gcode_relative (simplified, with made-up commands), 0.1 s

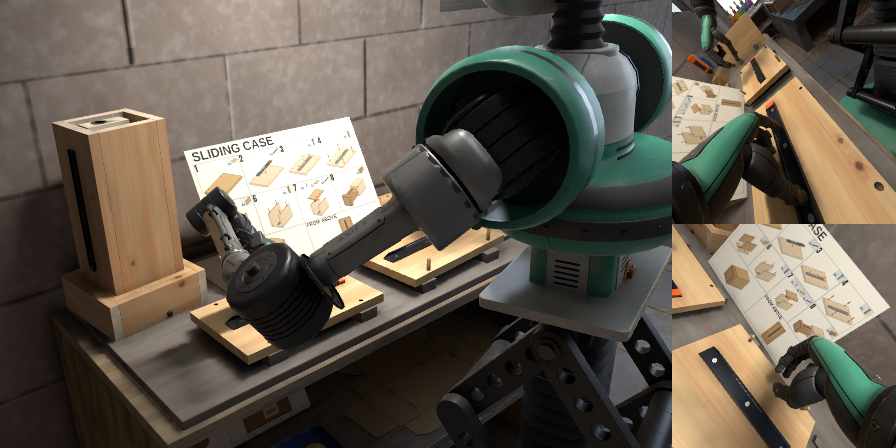R 399 -284 957, 0 0 -100, 99 17 0, 13, tips 15 33 124, 24 61 125, 7 61 125, -10 40 66, -22 39 59. L 450 105 890, 0 -1 -100, 26 97 -1, 71, tips 16 12 123, 16 -105 124, 6 -44 74, -10 -40 66, -21 -39 59. Base. Camera -230 867 1454, 54 -75 -38, -82 -58 -3

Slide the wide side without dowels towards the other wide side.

T1 G91 G1 X0.0 Y0.0 Z0.0 A0.0 B0.0 C0.0 S12.9
T2 G91 G1 X0.0 Y0.0 Z0.0 A0.0 B0.0 C0.0 S67.0
